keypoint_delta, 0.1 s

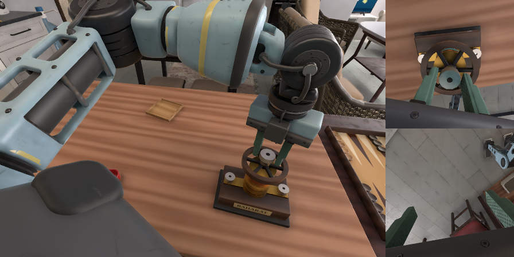R 335 235 -505, 0 100 0, -77 0 64, 110. L 161 306 257, 1 100 0, 83 -1 -56, 37. Base. Head 40 42. Camera 1287, 0 67 74, 100 0 0

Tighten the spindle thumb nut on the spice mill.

R500500500 L501500499509500527491500477 E500500
